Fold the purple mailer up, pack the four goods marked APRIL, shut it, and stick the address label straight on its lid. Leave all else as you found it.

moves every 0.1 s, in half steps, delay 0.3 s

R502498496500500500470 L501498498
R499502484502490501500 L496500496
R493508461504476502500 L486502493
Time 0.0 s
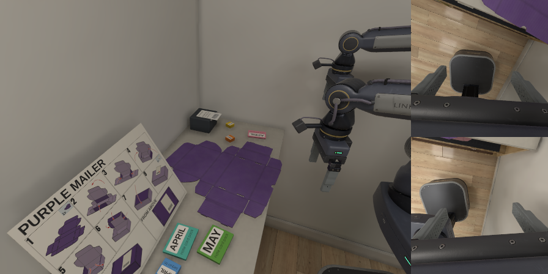C533 R619598453500600500513500599110e688529418 L575611367500600500513500599110e625535309

R485516432506458505500 L472502488501500498500
R479524404508442506500 L461504485500500496500
R474528386510432507500 L448506483500500496500
R473528381509426509500 L438506480500500496500
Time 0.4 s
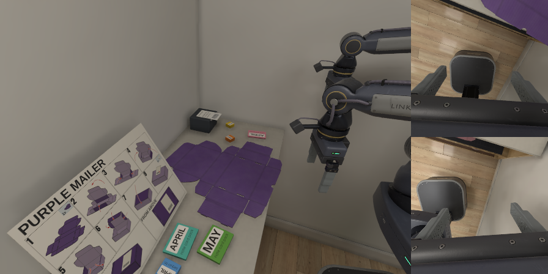C533 R617600447499600502501498600096e689529417 L573611367500600500514500599110e624535309

R472530378509424509500 L435508478498500495500
R473530376510424507500 L433508477498500495500
R473530376510424507500 L438508480500500496500
R471530376509424509500 L445506481500500496500
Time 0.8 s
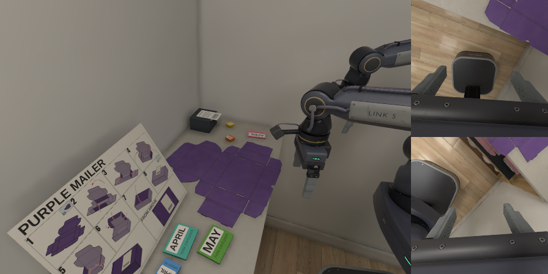C533 R611606423491599506451490586080e693530418 L561612363504600499514500599110e617540311

R474528384507430508500 L454504484500500496500
R479524400507440508500 L463504488
R482520419506450505500 L473502491
R488512445503466504500 L483500494500500500500
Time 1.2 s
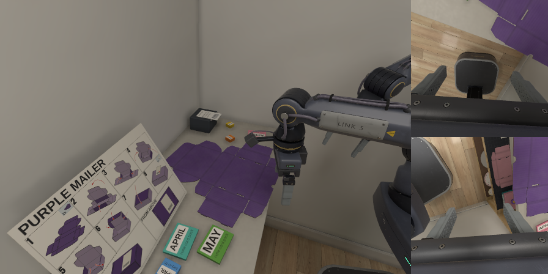C533 R605613397481598507413480545080e685530421 L547614359509600499514500599110e607548314

R494506468501482503500 L489500495
R499502488
hold
hold
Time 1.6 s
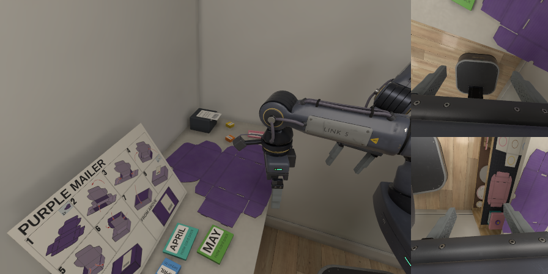C533 R601617381476597504404476514080e673530422 L542615358510599499514500599110e602554316

hold
hold
hold
R503496499 L504496497
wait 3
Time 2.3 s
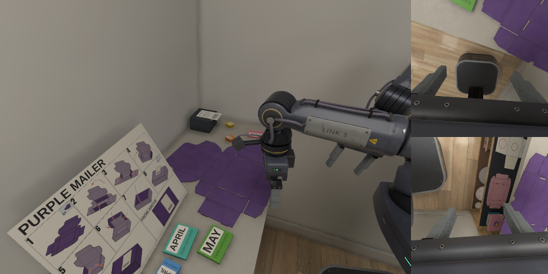C533 R601617381476597503404476513080e672530422 L541615357510600499514500599110e602554316

R501500498 B501500499
B508500492
B521500480
L497502501 B534500468
B546500457
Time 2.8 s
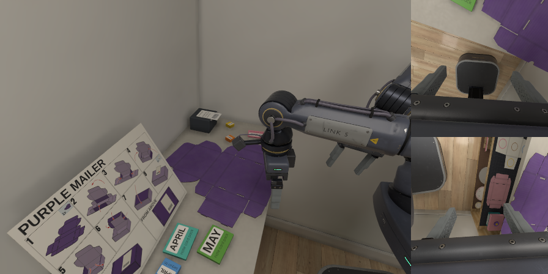C533 R601617381476597503404476513080e673530422 L541615357510600499514500599110e602554316

B554500450
B559500445
B560499444
B560499444
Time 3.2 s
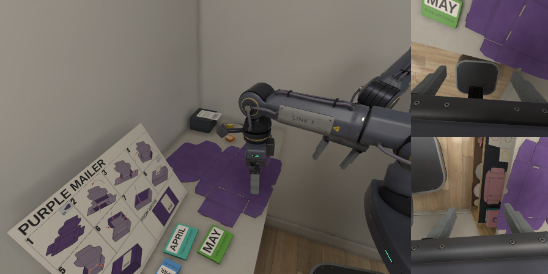C533 R591617390476597506406476522080e666530425 L530615372510600498523500597110e586554325

B554499449
B544500458
L506494496500500500500 B534500468
B521500479
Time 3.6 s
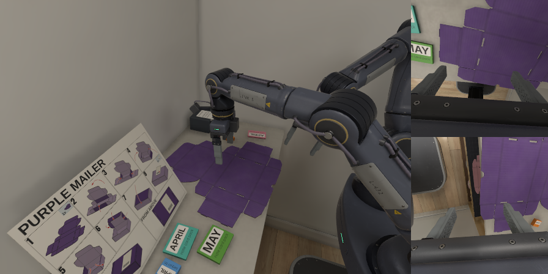C533 R575617410478597510411476538080e655530431 L511615403509600496539500592110e559554347

hold
hold
hold
hold
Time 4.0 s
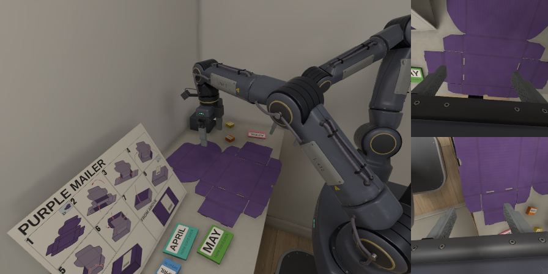C533 R567617423479597512415476547080e649529436 L503615423509599495548500588110e545554362

hold
hold
hold
hold
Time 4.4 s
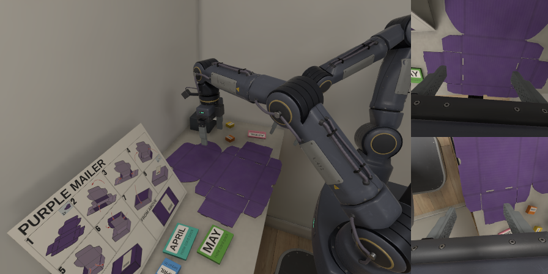C533 R568617423479597512415476547080e649530436 L504615422509599495548500588110e545554362

R501504498 L501504498
R501516498e497516501 L501516498e499520502
R501532498e500534500 L501532498e499536502
R501544498e497544501 L501544498e499546502
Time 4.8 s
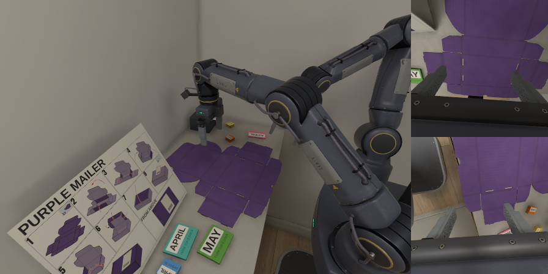C533 R567617423479597512415476547080e649530436 L503615423509599495548500588110e545554362

R501550498e494542504 L501550498e497544501
R503546499e496540503 L504546497e498542499
R501540498e498540499 L504540497e500542500
R501538498e500542500 L501536498e499544502
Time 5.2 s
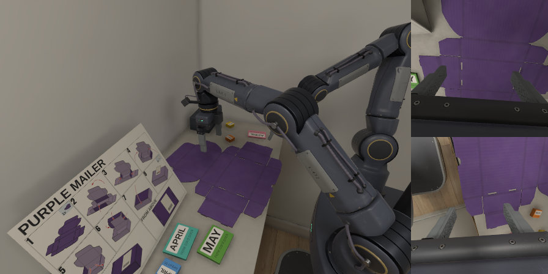C533 R567626423479597512415476547080e648536436 L503623423509599495548500588110e545560362

R501540498e499542502 L501538498e499544502
R501538498e500540500 L501538498e499542502
R501532498e501540498 L501534498e499542502
R501522498e505538498 L501522498e501540503
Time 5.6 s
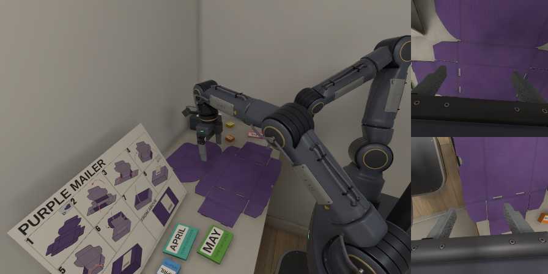C533 R567635423479597512415476547080e648545436 L503633422509599495548500588110e545570362

hold
hold
hold
L501502498
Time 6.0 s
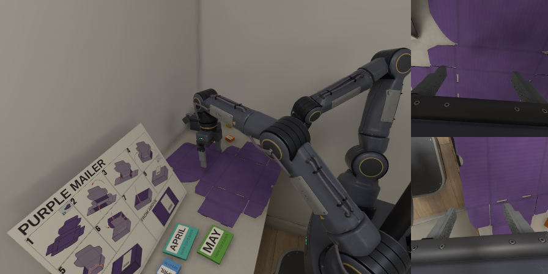C533 R567642423479597512415476547080e649554436 L503639422509599495548500588110e545578362

hold
R503500499 L501506498
R504502497 L500528500
R504504497 L502552501
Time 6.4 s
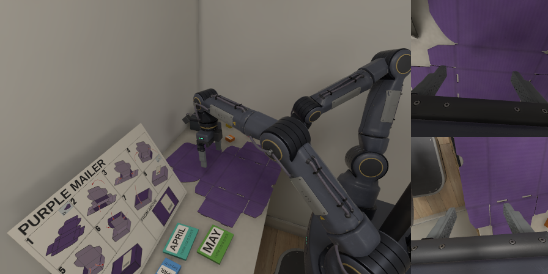C533 R567642423479597512415476547080e649554436 L503639422509599495548500588110e545579362

R504506496 L502566501
R506506496 L500568500
R506506496 L500558500
R506506496 L500542500
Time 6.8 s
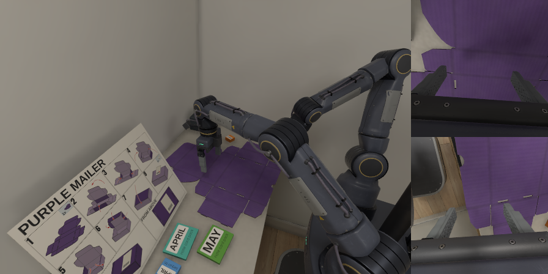C533 R568642423479597512415476547080e649554436 L503647423509599495548500588110e544579363

R507508495 L501532498
R507508495 L501524498
R504506496 L501526498
R503506499 L504526497496500494500
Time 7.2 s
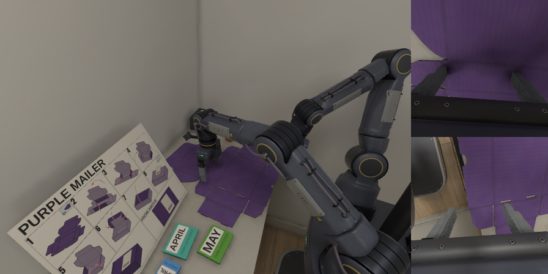C533 R569644422479597512415476547080e649554436 L503658423509599495548500588110e542582364

R501504498 L510524494490500484500
R501504498 L517524488486500475500
R504502497 L523524485484500470500
R504500497 L525524486485500472500
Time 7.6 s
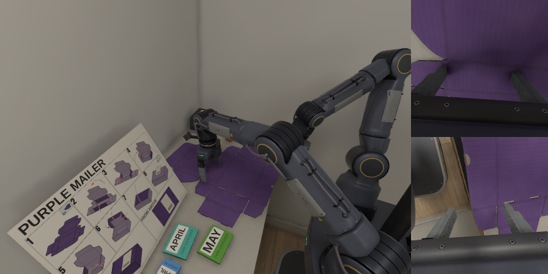C533 R570645422479597512415476547080e649554436 L503658423510599494548500588110e542583364

L522524488491500482500
hold
hold
hold
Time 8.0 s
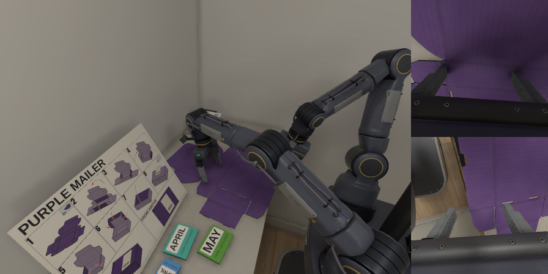C533 R570646422479597512415476547080e649554436 L505658422525596486548500588110e538592369

R495518502504500506500
R487538507507500513500
R482552509510500516500
R480556508511500519500
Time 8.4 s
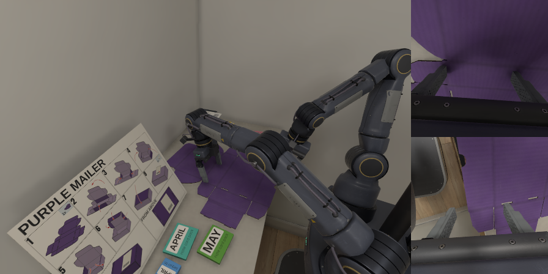C533 R570646422478597512415475547080e649554436 L505658422526595486548500588110e538592369

R486546506507500517500
R489528504505500512500
R489506504
R488486505
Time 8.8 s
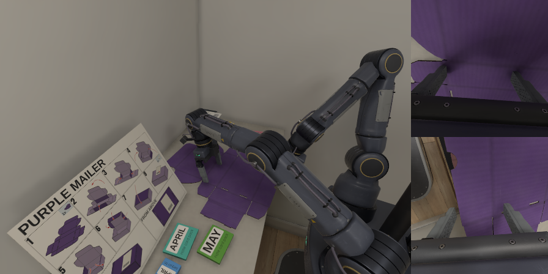C533 R566658424467592519419462545080e642554438 L505658422526595486548500588110e538592369

R493462505
R494446504
R487424507
R478406512
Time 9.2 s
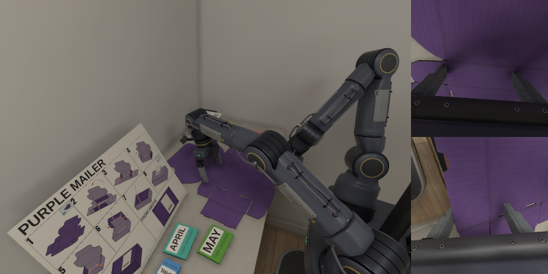C533 R564658425464591520420458544081e639555439 L505658422526595486548500588110e538592369

R467398517
R454398524
R442400531
R435410535
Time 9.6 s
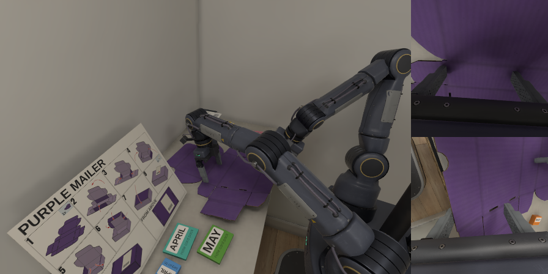C533 R561641427464591520420459544081e649554436 L505658422526595486548500588110e538592369

R427418539
R420430543
R423446542
R430460536
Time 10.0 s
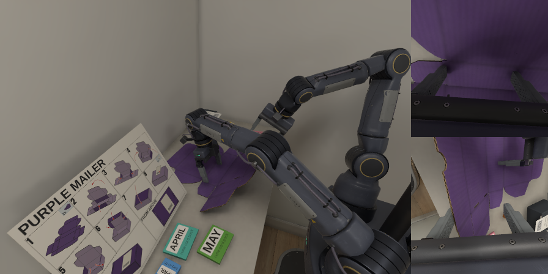C533 R548621434464591520420459544080e646554437 L505658422526595486548500588110e538593369

R445472528
R467484517
R504500497
R538514479
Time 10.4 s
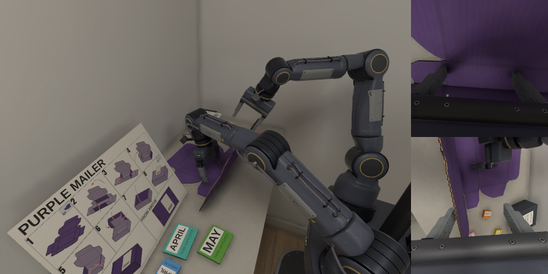C533 R532610442464591520420459544080e633556441 L505658422526595486548500588110e538592369

R566530462
R582546454
R585564451
R584580453
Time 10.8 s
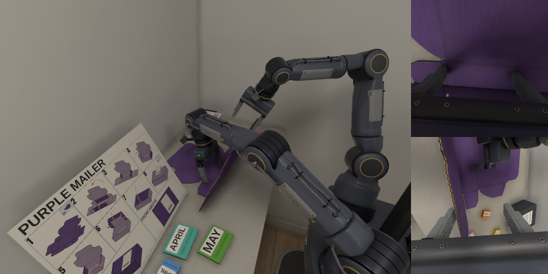C533 R536612441464591520420458544080e633556441 L505658422526595486548500588110e538592369

R572592460
R560600465
R548602472
R538602479 L510522494
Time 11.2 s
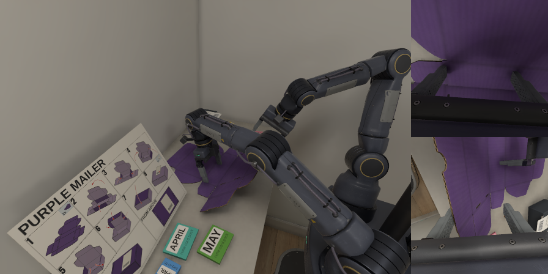C533 R553627431463591521421458544080e648554436 L505658422526595486548500588110e538592369

R523588485 L510500494498502499500
R516574490 L510478494503502504500
R510554494 L515460492505500507500
R508538493 L524456488507500513500
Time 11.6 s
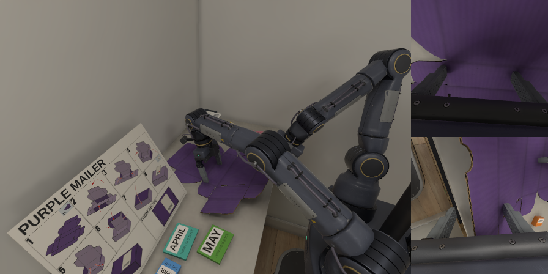C533 R563649426463591521421458544080e647554436 L505658422527595486548500588110e538593369

R504518496 L544474475509500518500
R503506499 L563490464511500519500
L575498457512500522500
L579502455513500522500
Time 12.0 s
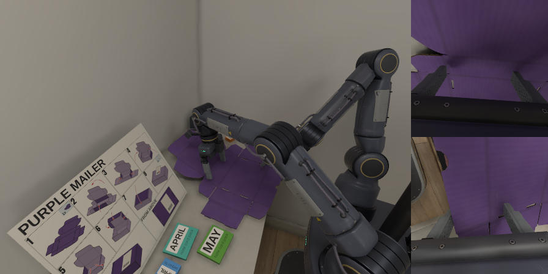C533 R565660424464591520421458544080e639555438 L510651420519598489548500588110e542583364

L566510462511500519500
L545520473505500512500
L522530487502500505500
L509536496
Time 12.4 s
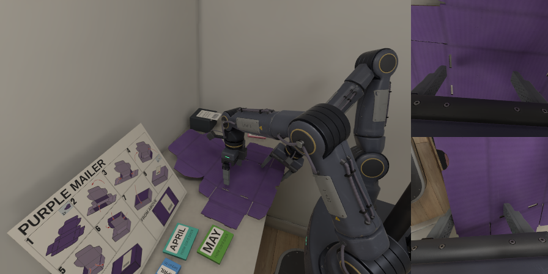C533 R565661424464591520421458544080e638555438 L526651411503600499548499588110e555564348

L503536499
L501532498
L501522498
hold
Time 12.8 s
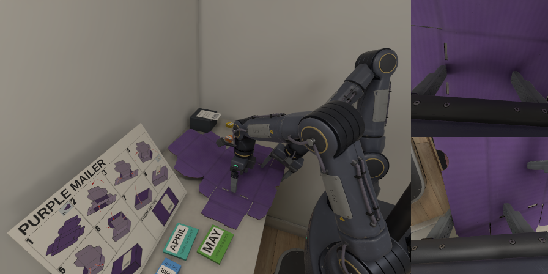C533 R565661425464591520421458544080e638555438 L530658409499600501548500588110e559560345

hold
hold
R498482499 L503522495500502500500
R498466499499502502500 L505522494
R492456503
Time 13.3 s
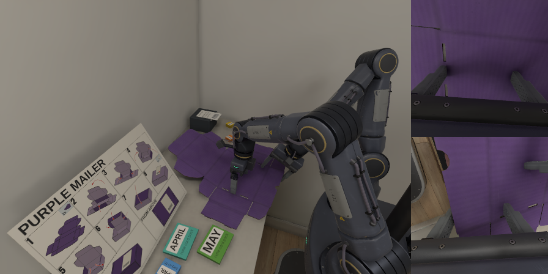C533 R565661424463591520421458544080e637554439 L530658409499600501548500588110e558561346

R486450506497500501500
R476446512488494505500
R466448519480488512500
R455452527479488514500
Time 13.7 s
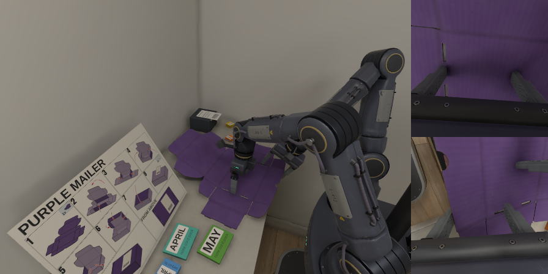C533 R564655425463591520421458545082e643554437 L530658409498600501548500588110e558561346

R449464530483492512500
R444484530489496508500
R444502530
R453516526
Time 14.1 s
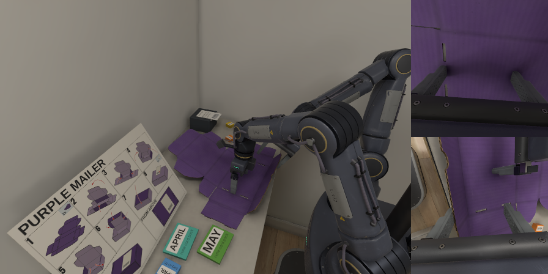C533 R558645428457590507421458544081e650554436 L530658409498600501548500588110e558561346

R463522520
R478514512
R494502504
R510490494
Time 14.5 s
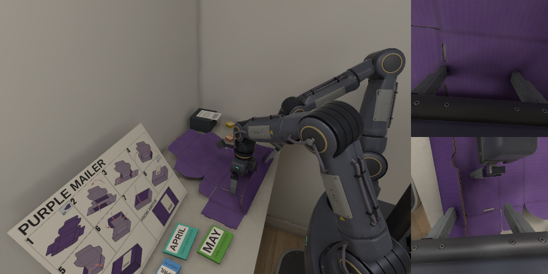C533 R548645434455589501421459545081e643555440 L530658409498600501548500588110e558561346

R528478485
R545480473
R553490471502500501500
R544494475503500499500
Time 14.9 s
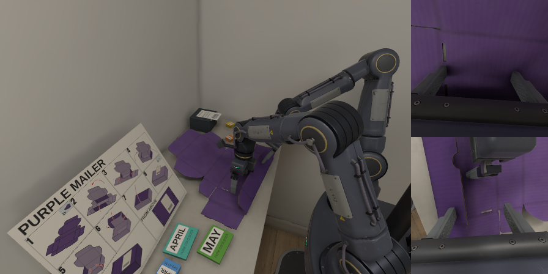C533 R547645434455589501421459545080e641555441 L530658409498600501548500588110e559561346

R529488483503500499500
R513470491
R507456495
R502468496
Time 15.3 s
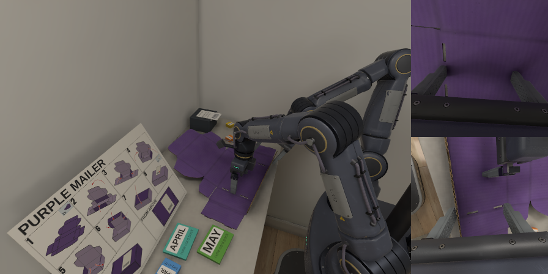C533 R556642429454589503421458545080e652554435 L530658409498600501548500588110e558561346

hold
hold
hold
hold
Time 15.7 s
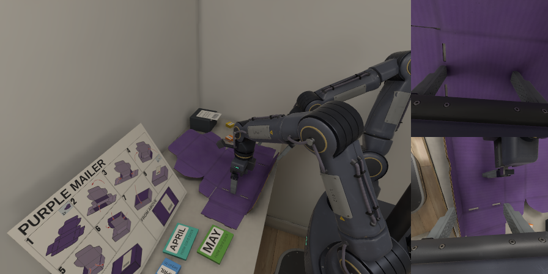C533 R558636428454589503421458545080e657554433 L530658409498600501548500588110e558561346

hold
R482502518492508498460 L505500494499502497460
R458504539484518496460 L505478494499502497460
R437506558476528495460 L503462495502496496460
R422504570468536493500 L503456490505488491500
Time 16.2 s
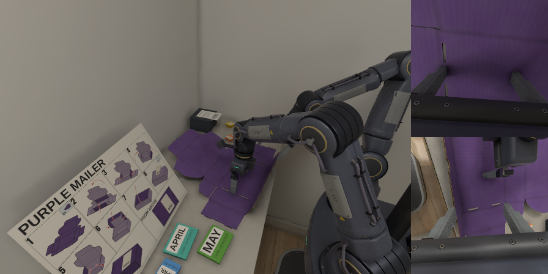C533 R558636428454589503421458546080e657554433 L530658409498600501548500588110e558561346

R415500576463538493500 L502472483505472482460
R409494577462542495460e412532559 L501486476507458472460
R408490577461544494460 L502492470511446465500
R409488575459546493460 L501488467512438459500
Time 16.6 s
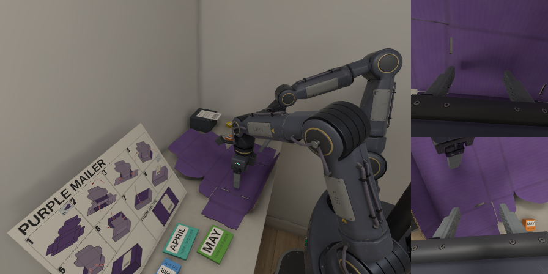C533 R543637442459591493433475569059e643555440 L530651407504600503542496591075e559559342

R405486573455550491500 L499488466513434457500
R401488571453552492500 L497488465513434457500
R400498566451556491500 L497492465514434455500
R403508559449558490500 L497498467512432454500
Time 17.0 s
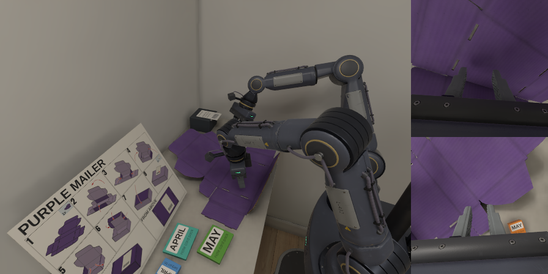C533 R523635459460589479460504592018e623564453 L530649401527595517498483599042e556559334

R416522543453552492500 L496502469511434456500
R432530533458546494500 L493502470512436459500
R452526520470534496500 L493502474511446465500
R468520511481522497500 L494504477510456471500
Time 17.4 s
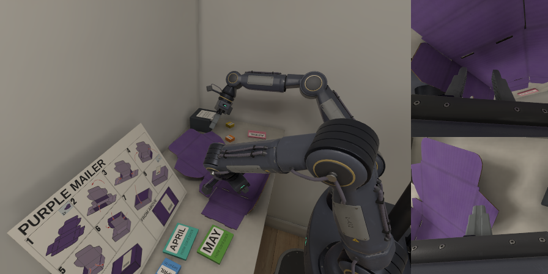C533 R501636473455581463501542591000e602581461 L529648394541580543444485582042e553559323

R485510504491512500500 L496516485505470480500
L498530490503484490500
R502498501 L502534496500492496500
L503534499501498498500
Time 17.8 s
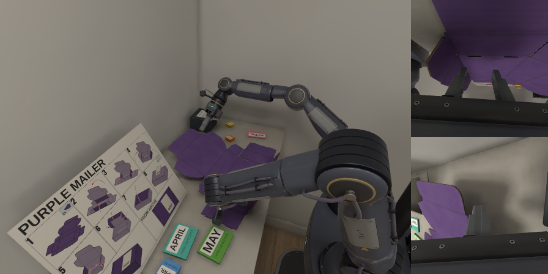C533 R492642477449575458522559578000e591595464 L527649388539566564415497553042e553559315

L504528502
L502522501
L503518499
hold
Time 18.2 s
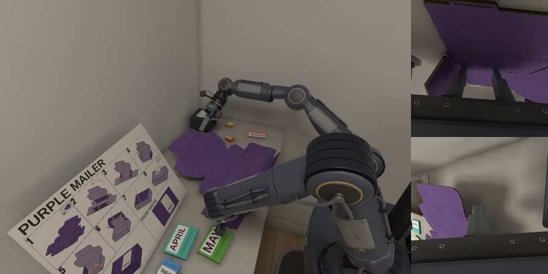C533 R491642477448575458522559578000e591595464 L527656388538564567413500549042e549561316

hold
hold
R489510486
R480524474500498500500
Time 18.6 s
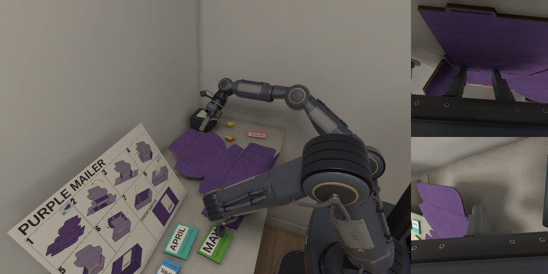C533 R492642477448575458522559578000e591595464 L527656388538562568413500549042e548562317

R475528470
R480516474
R491496478497498501500
R502472483494498504500
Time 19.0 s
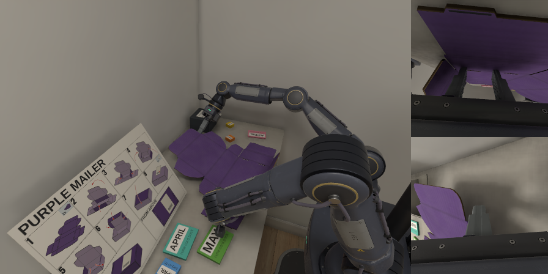C533 R489646474449575458522559578000e589596463 L527656388538562568413500549042e548562317

R512450486490498506500
R522434482490496506500
R535416475
R549408469498500499500
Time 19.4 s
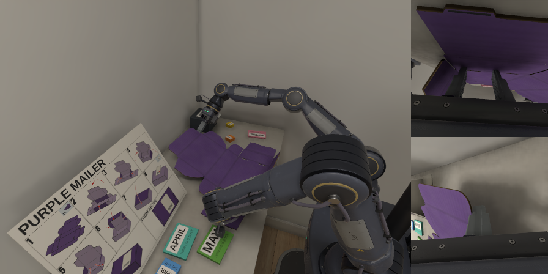C533 R487643469448573455520562576000e588597462 L527656388538562568413500549042e548562317

R562408462497500496500
R573416458495500493500
R582428454494500490500
R590438451493498487500
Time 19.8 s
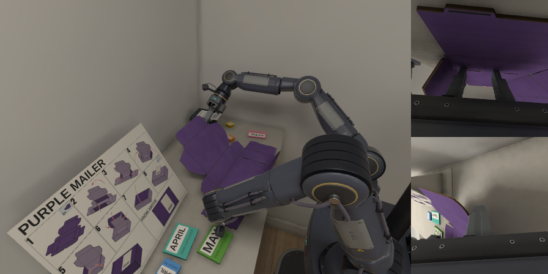C533 R496625464447570452518565574000e597585462 L527656388538562568413500549042e548562317

R593454448492498485500
R594470447491500482500
R593488448489500481500
R590506451489498481500
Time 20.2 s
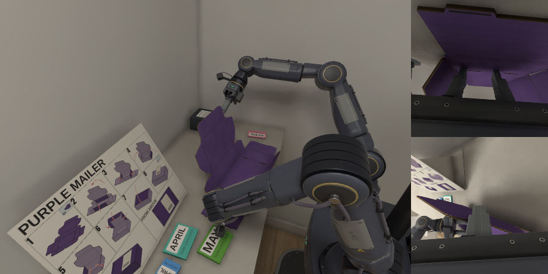C533 R514610454453572448523566571000e613570457 L527656388538562568413500549042e548562317

R582522456492498485500
R571534462496498487500
R563554469502500487500
R556576474506500492500
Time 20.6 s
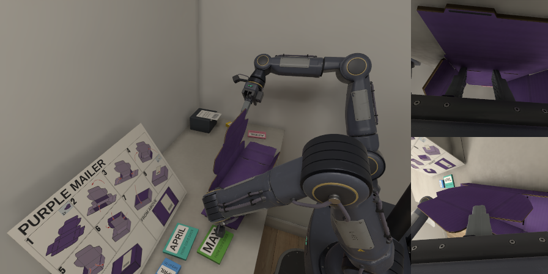C533 R534609443463573443532568566000e628562451 L527656388538562568413500549042e548562317

R541592485513500497500
R525600495516500504500
R510602498518500509500
R498594504519500512500
